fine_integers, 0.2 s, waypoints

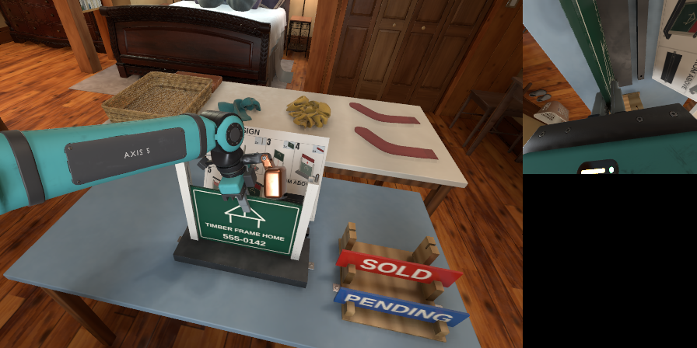R 566 -358 222, 0 -28 -96, 100 0 0, 6. Camera 121 -453 728, 75 11 -65, 18 -98 5
56646,-35752,22210,20754,20676,-2997,581

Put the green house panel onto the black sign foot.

56652,-35724,22064,20730,20630,-2919,4281
